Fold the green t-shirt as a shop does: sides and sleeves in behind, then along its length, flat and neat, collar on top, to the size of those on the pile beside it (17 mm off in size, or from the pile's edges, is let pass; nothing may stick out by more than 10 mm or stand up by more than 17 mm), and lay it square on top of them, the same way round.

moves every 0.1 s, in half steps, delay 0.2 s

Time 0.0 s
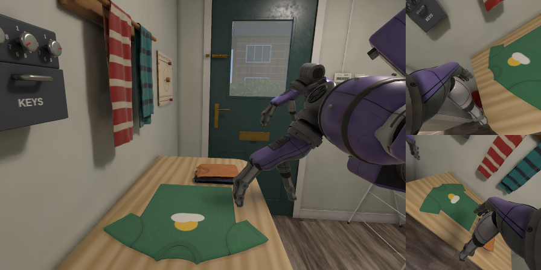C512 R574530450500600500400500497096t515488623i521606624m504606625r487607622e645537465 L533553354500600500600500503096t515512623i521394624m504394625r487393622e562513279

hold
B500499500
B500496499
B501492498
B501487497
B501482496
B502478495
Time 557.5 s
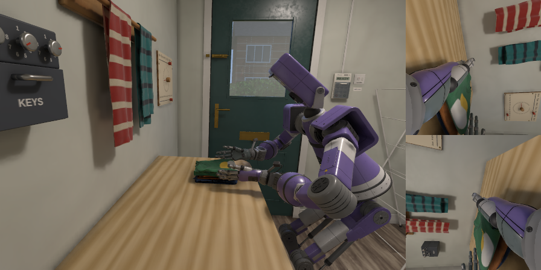C512 R542580528453465419413532536029t555604574i526641600m504653602r482645598e640585606 L541580488459465584590467530030t555396575i527357597m504346602r482355597e592570387

R504500491 L509502504
R504500491 L507502507
R502500489 L506500509
R502500489 L504500511
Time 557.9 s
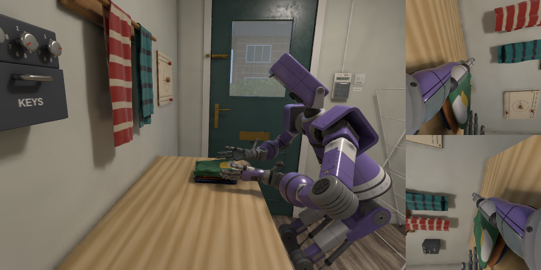C512 R544580526454465418412533535029t555604574i526641600m504653602r482645598e640585606 L544580488460465584590467529030t555396575i527357597m504346602r482355597e592571387

R502500489 L505500513
R504500489 L505500515
R504500487 L503500516
R502500489 L503500516
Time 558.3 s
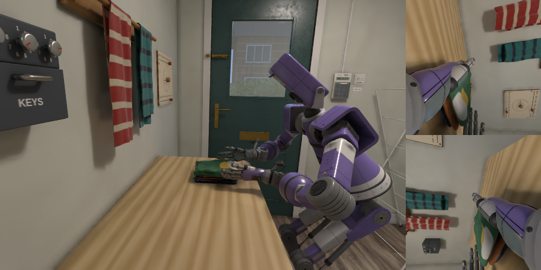C512 R544580524454465418412533535029t555604574i526641600m504653602r482645598e639586606 L545580490460465585590467529030t555396575i527357597m504346602r482355597e591573389

R500500490 L503500514
R500500492 L500500512
R500500492 L500500510
R501500494 L500500508r500501500
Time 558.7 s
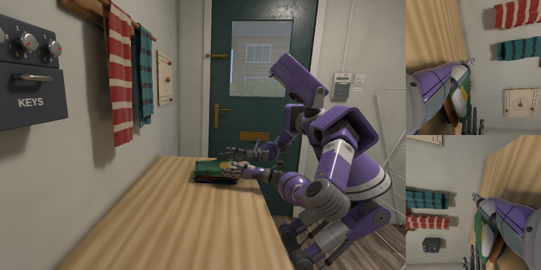C512 R545580522454465418412533535029t555604574i526642600m504653602r482645598e639588605 L545580493460465585590467529030t555396575i527357597m504346602r482355597e590575391

R501500494 L500500508
L499500506
R500500498 L501500504
R500500498 L500500502
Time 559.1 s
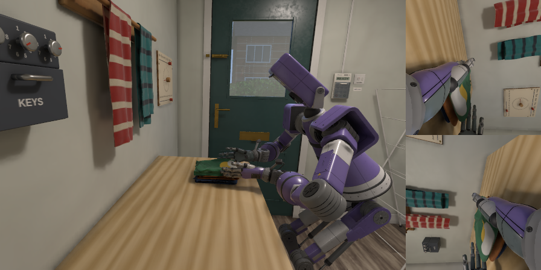C512 R545580520454465418412533535029t555604574i526642600m504653602r482645598e638588604 L545580495460465585590467529030t555396575i527357597m504346602r483356597e589576393

hold
Lr498500501
hold
hold
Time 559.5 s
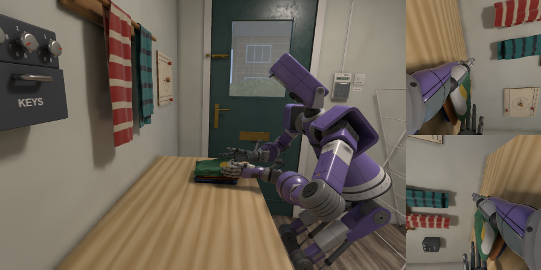C512 R545580520454465418412533535029t555604574i526642599m504653602r482645598e638589604 L545580496460465585590467529030t555396575i527357597m504346602r483355597e588576393

R500500502
R501500504i501502497 L499500496
R502500508 L501500494
R503500507 L500500490
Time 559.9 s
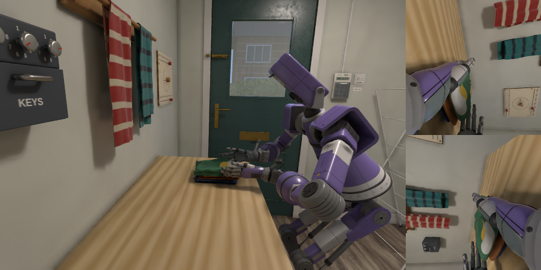C512 R545580520454465418412533535029t555604574i526642599m504653602r482645598e638589604 L545580496460465585590467529030t555396575i527357597m504346602r483355598e588576393

R504500509 L502500487
R502500512 L501500485498500500500
R503500514502498500500 L501500485r501500499
R503500514504498499500 L499500486498502500500
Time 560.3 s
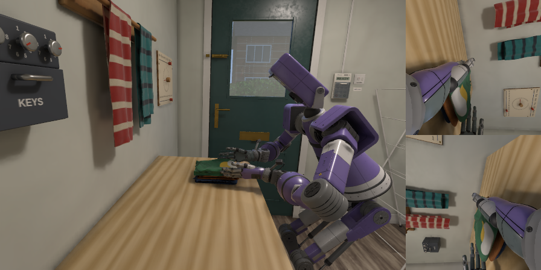C512 R546580521454465418412533535028t555604574i527641600m504653602r482645598e639588605 L545580494460465585590467529030t555396575i527357597m504346602r482355598e590575392

R503498514504500501500 L499500486496502501500
R501500514504500501500 L499500486496500501500
R500500512 L501500485496500501500
R500500512504500501500 L501500485496500501500
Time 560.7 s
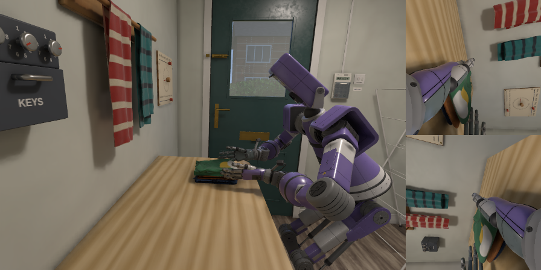C512 R546580524455467417412532535028t555604574i527641600m504653602r482645598e640584607 L545580491461466586590468529030t555396575i527357597m504346602r482356597e592573389

R500500512504500501500 L500500488494500501500
R500500512506498501500 L498500490494500501500e502484489
R500500512506498501500 L498500490494502501500e502482489
R500500512508498500500 L500500490492502502500
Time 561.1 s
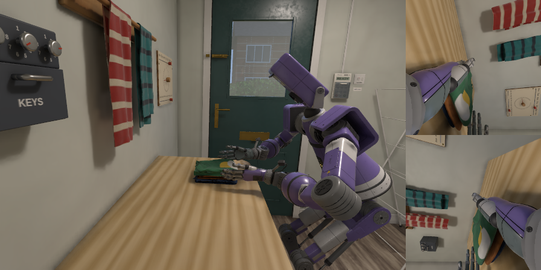C512 R546580527455469416412530536028t555604574i527641600m504653602r482645598e641582609 L546580488461469587590470530030t555396575i527357597m504346602r482356597e594570386

R500502510509498502500 L500502490490504502500
R500500510511496502500 L498502490489504504500
R500502510513496504500 L498502490487506507500
R500502510515494503500 L498502490487506507500
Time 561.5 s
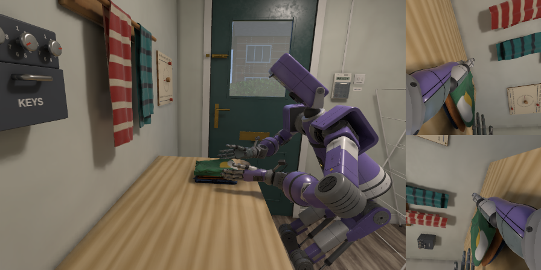C512 R546580529457473414411527536028t555604574i527641600m504653602r482645598e642578611 L546580486463474589591472530030t555396575i527357597m504346602r482356597e595567384

R500504510517492505500 L498502490485508505500
R498502511518492507500 L498504490483510505500
R498502511520492506500 L498504488481510508500
R500504510522490506500 L497504486480510510500
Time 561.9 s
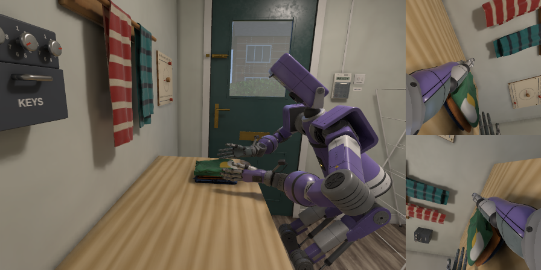C512 R547581531462482409409521535028t555604574i527641600m504653602r482645598e642573614 L545581484468481593594479528030t555396575i527357597m504346602r482356597e597563381

R500504510522490508500e496474511 L496504489478512510500
R500504512524488508500e496472511 L496504489476512511500
R498504513526488509500 L495504487476512511500
R498506513528488509500 L495506487474514511500
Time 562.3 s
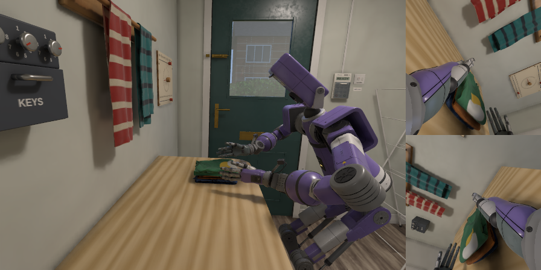C512 R547582533468494405406511531028t555604574i527641600m504653602r482645598e641569616 L545582482476493597597489523030t555396575i527357597m504346602r482355597e601558377

R497506515528486509500 L493506485472516512500
R497506515528484509500 L493506483470516512500
R497506517531484510500 L493504483470516514500
R497504517533484512500 L491504483470516514500
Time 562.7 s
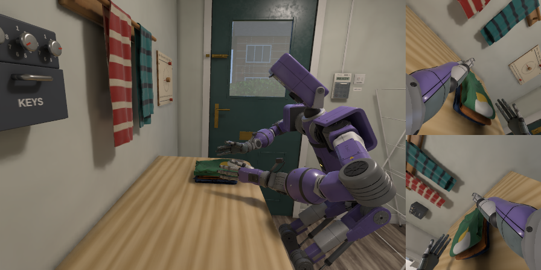C512 R547584536477511403403500523028t555604574i527641600m504653602r482645598e638560619 L544584479486511598599501514030t555396575i527357597m504346602r482355597e604553375

R495504517533486512500 L491504483470518512500
R495506517531486510500 L490504482470516512500
R495506517528486509500 L490504482474514511500
R495504517524488508500 L491504485476512511500
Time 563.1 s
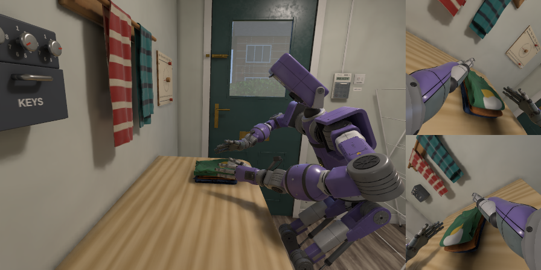C512 R546586539486532406401488510028t555604574i527641600m504653602r482645598e634550621 L543586476496531595599512500030t555396575i527357597m504346602r482355597e607549373

R496502513520490506500 L491502487480510510500
R496502511517492505500 L494500491483510507500
R498502509515494505500 L495500493487508505500e504504501
R499502506511496504500 L495502495491504504500e508512500
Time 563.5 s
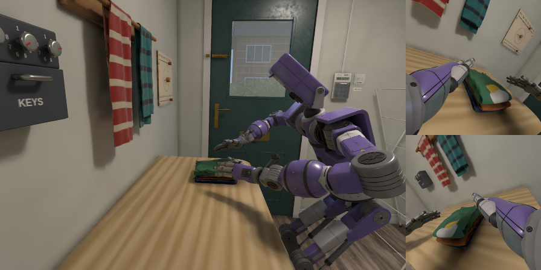C512 R545587543492547412402482499028t555604574i527641600m504653602r482645598e633546621 L541587472501547588598519488030t555396575i527357597m504346602r482355597e608547373

L497502496
L500500498498500500500
R498500500
L500500500500500500500
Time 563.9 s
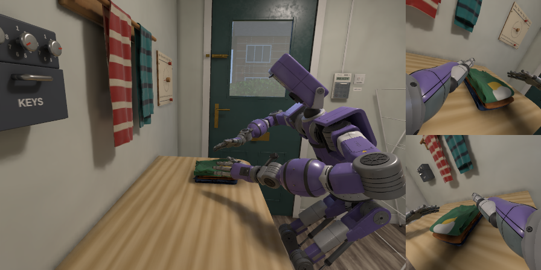C512 R545588545493554416402479495028t555604574i527641600m504653602r482645598e633546621 L541588471504554584596521483030t555396575i527357597m504346602r482355597e609548373

hold
R500500500502498500500 Le504508499
R498498500504496501500 L498500498496504501500
R494498501508492500500 L495500497492508502500
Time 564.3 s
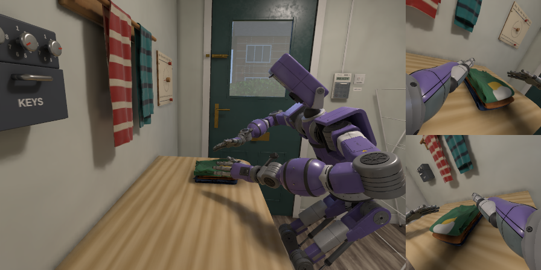C512 R545588545493554416402479495029t555604574i527641600m504653602r482645598e633546621 L540588471503554584596521483030t555396575i527357597m504346602r482355597e609547373

R491498504513488502500 L491496498489512504500
R489498504517486503500 L487496498485516505500
R487498505519482504500 L483496497481518506500
R483496505521480504500 L483496495481520506500
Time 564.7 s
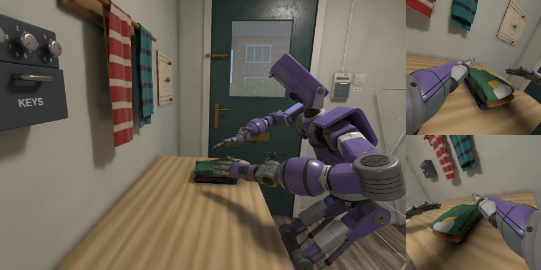C512 R544588545497558419403479488029t555604574i527641600m504653602r482645598e631546621 L540588470507558581595521477030t555396575i527357597m504346602r482355597e609549373

R481498508521480504500 L483496495481520508500
R481498506522480506500 L480496494480520510500
R483498505520480506500 L481498496479520508500
R482498503520480506500 L481498496479520508500
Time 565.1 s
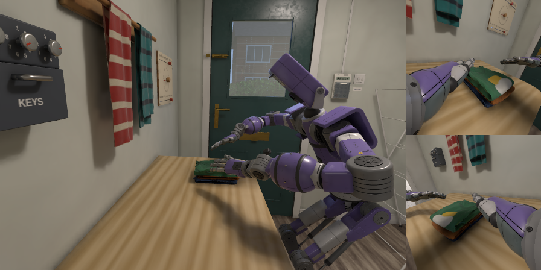C512 R541588547506570429406479471029t555604574i527641600m504653602r482645598e626547620 L536587469515569571589521461030t555396575i527357597m504346602r482355597e604550375

R480498504520480506500 L481500496482520510500
R480498504520480508500 L481500496482520512500
R480500504518480509500 L481500498483520509500
R482502501518480509500 L481498498483520509500
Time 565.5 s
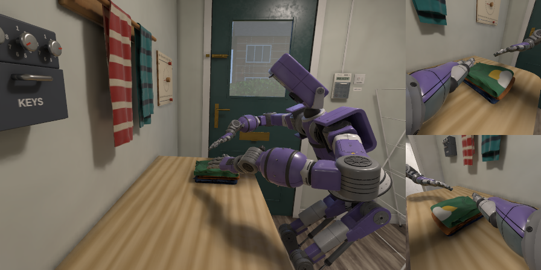C512 R537588548513580441413480455029t555604574i527641600m504653602r482645598e618548619 L533587468519580557581520445030t555396575i527357597m504346602r482355597e598551377

R480500502516480509500 L481500498484520511500
R480500500516480509500 L481502498484520511500
R480502500516480509500 L482502500486520511500
R480504500516480511500 L480502500486520513500
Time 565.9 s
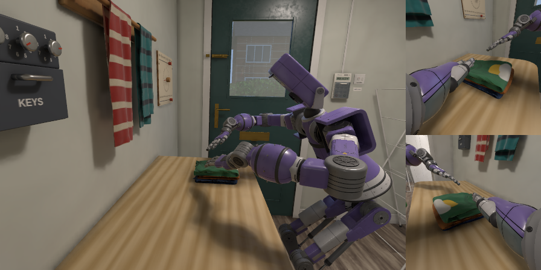C512 R533588549515587453422482440029t555604574i527642600m504653602r482645598e611549616 L529588467521587544570518431030t555396575i527357597m504346602r482355597e592552381

R477504498517478513500 L478502502487522515500
R477504496515476513500e464494483 L478504502487524515500
R475506495515474515500 L476506503485526517500
R473506495515474515500 L474506503485526517500
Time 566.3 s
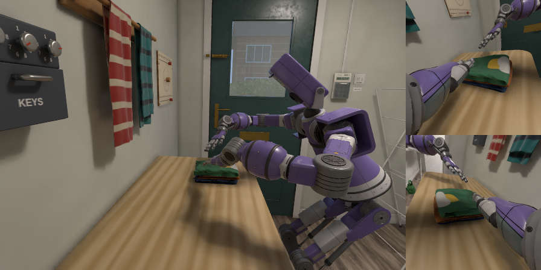C512 R529589549514593466433484427029t555604574i527642599m504653602r482645598e604549613 L524588466518593532557516420030t555396575i527357597m504346602r482355597e586553385

R472508493515474515500 L474508505487526517500
R472506491515474515500 L474506505487526517500
R474508491515476515500 L475506507487524517500
R476510492513478514500 L477506507489522516500
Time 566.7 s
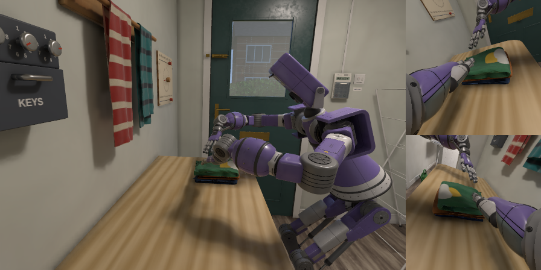C512 R523591549509597479450486414029t555604574i527642599m504653602r482645598e596549609 L519590466512597520539514409030t555396575i527357597m504346602r482355597e579553390

R478510494511480512500 L481508506491520514500
R482508493510484510500 L483506505492516512500
R486508492507488507500 L489508504493512507500
R491510494505492505500 L493508503497508505500
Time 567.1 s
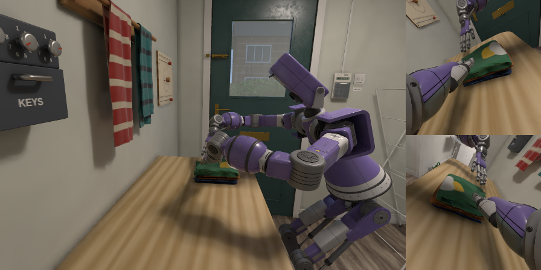C512 R518593548502599489467490406029t555604574i527642599m504653602r482645598e590549604 L514591467503599510522510403030t555396575i527357597m504346602r482355597e574554396

R495512497 L496510503498504502500
R498512498500498502500 L498510502
R500512500 L500510500
R500512500 L500512500
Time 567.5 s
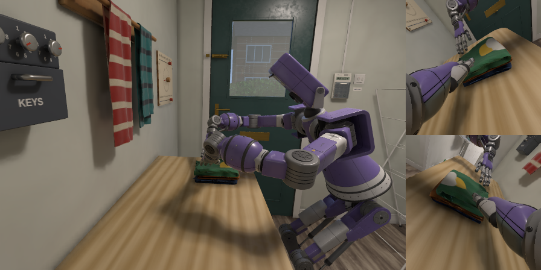C512 R515595547498600493473493404029t555604574i527642599m504653602r482645598e587550602 L512593468499600507515507401030t555396575i527357597m504346602r482355597e572554398

R500512500 L500512500
R500514498 L498512500
R500514500 L500512500
R500512500 L500512500
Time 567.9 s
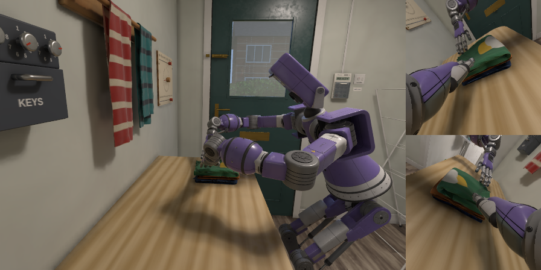C512 R515597546498600493474493404029t555604574i527642599m504653602r482645598e587551602 L512596468499600507515507401030t555396575i527357597m504346602r482355597e572555398

R500508500 L500510500
R500508500 L500508500
R500508500 L500508500
R500506500 L500506500
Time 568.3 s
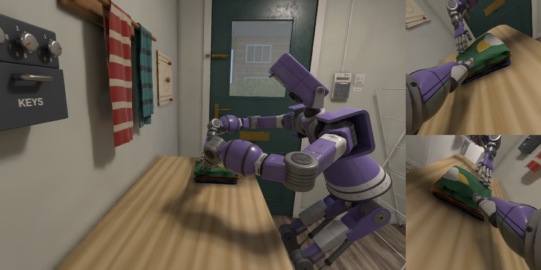C512 R515600546498600493474493404029t555604574i527642599m504653602r482645598e587552601 L512598468499600507515507401030t555396575i527357597m504346602r482355597e572556398

R500504500i500502497 L500504502
R500504500 L500504502
hold
Rm500500501
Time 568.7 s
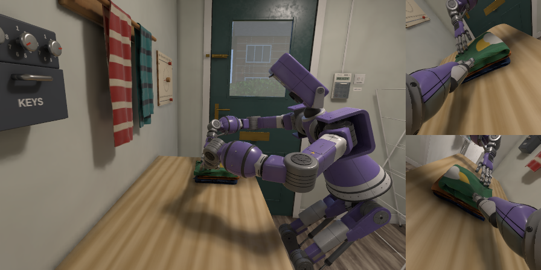C512 R515601546498600493474493404029t555604574i527642599m504653601r482645598e587553601 L512599468499600507515507401030t555396575i527357597m504346602r482355597e572557399

hold
Ri500503496
Ri500503495
Ri500504494
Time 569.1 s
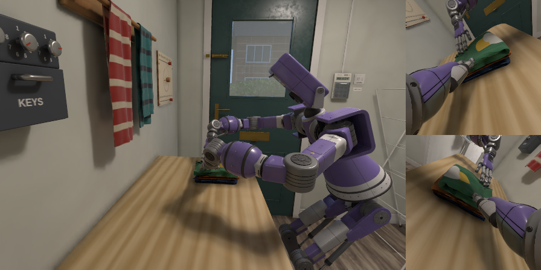C512 R515601546498600493474492404029t555604574i527642599m504654601r482645598e587553601 L512600468499600507515507401030t555396575i527357597m504346602r482355597e572557399

Ri500503496 L498500500
R498502502i500502497 L496500503
R497502505i500501498 L495500505
R497500507 L495500505
R497500507 L493500505
R497500507i501503496 L493500505
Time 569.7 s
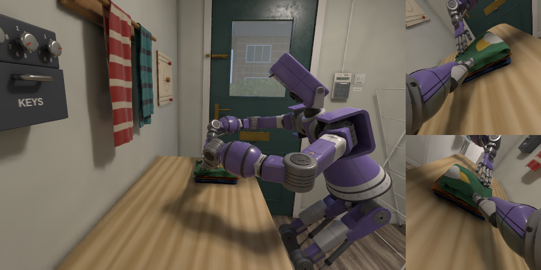C512 R515601547498600493474492404030t555604574i526642599m505654601r482645598e587553601 L511600469499600507515507401030t555396575i527357597m504346602r482355597e572557399

R497502505m500498502 L494500503
R496502503i501503495 L496500503
R498502502
Ri500503495 L498500502
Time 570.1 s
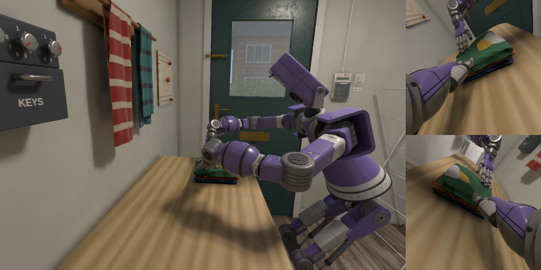C512 R514601548498600493474492404030t555604574i527643598m505654601r482645598e587553601 L510600470499600507515507401030t555396575i527357597m504346602r482355597e571557401

Ri500503495m499498502
Ri500503493
Ri500502497
Ri499500500m499498502
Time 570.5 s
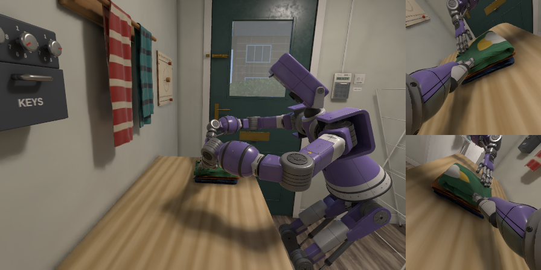C512 R514601548498600493474492404030t555604574i527644597m505653602r482645598e587553601 L509600470499600507515507401030t555396575i527357597m504346602r482355597e571557401

Ri499498503
hold
Rm499499502 L500496500
L500490500
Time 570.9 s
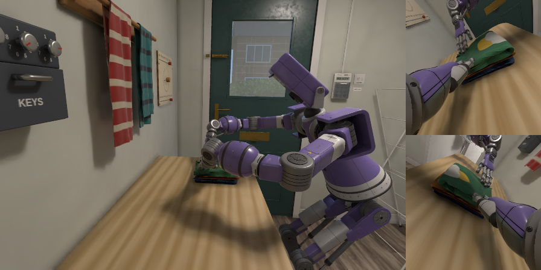C512 R514601548498600493474492404030t555604574i526644596m505653602r482645598e587553601 L509599470499600507515507401030t555396575i527357597m504346602r482355597e571557401

Rm498498502 L500484500
L500480500
L502480500
Rm499498502 L502482500
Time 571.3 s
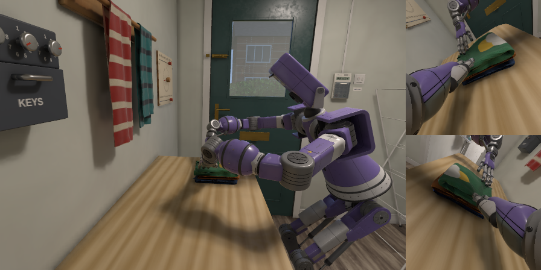C512 R514601548498600493474492404030t555604574i526644596m504653602r482645598e587553601 L510597470499600507515507401030t555396575i527357597m504346602r482355597e570557401

L502486500
L504492499
L511498502504502501500
L521504502508504500500
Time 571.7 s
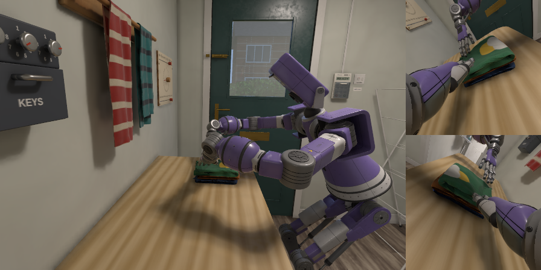C512 R514601548498600493474492404030t555604574i526644597m504653602r482645598e587553601 L510594470499600507515507401030t555396575i527357597m504346602r482355597e570555400

L531508502513506502500
Rm500499502 L538510505516508501500
L542510506518508500500
L544512508519508502500
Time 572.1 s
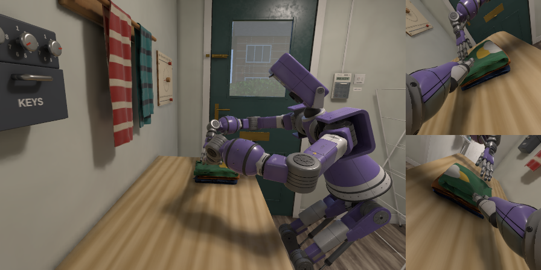C512 R514601548498600493474492404030t555604574i526644597m504653602r482645598e587553601 L515594471498599514512514402030t555396575i527357597m504346602r482355597e573557398

L542512506519508502500e530514476
L540514506516508501500e528512478
L529512504514508499500
Rm500498502 L521510504510506500500
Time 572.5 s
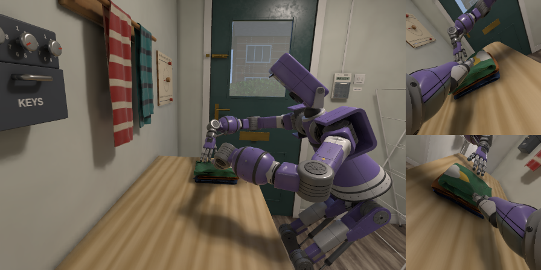C512 R514601548498600493474492404030t555604574i526644597m504654602r482645598e587553601 L524597473498596527506527404030t555396575i527357597m504346602r482355597e580561392

L511508502
L504508501
L500510502
Rm500498501 L500512502
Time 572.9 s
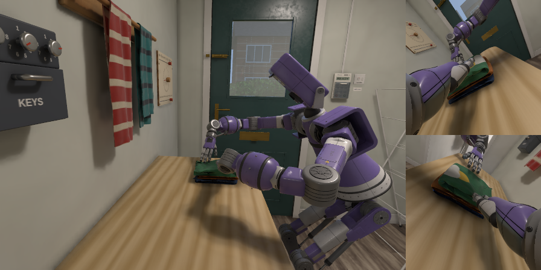C512 R514601548498600493474492404030t555604574i526644597m504653602r482645598e587553601 L528599474499595533503533406030t555396575i527357597m504346602r482355597e583563390

L500512502
L500512502
Rm499499502 L500512502
L500512502
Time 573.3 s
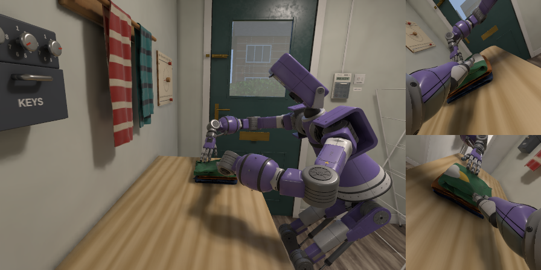C512 R514601548498600493474492404030t555604574i526644597m505653602r482645598e587553601 L528601474499595533503533405030t555396575i527357597m504346602r482355597e583564390

L500512502
L501510504
L499510504
L498508502
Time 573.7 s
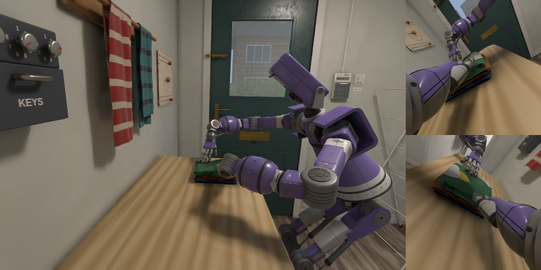C512 R514601548498600493474492404030t555604574i526644597m504653602r482645598e587553601 L528603475499595532503532405030t555396575i527357597m504346602r482355597e584565391

L500508502
L500506502
hold
L500504500
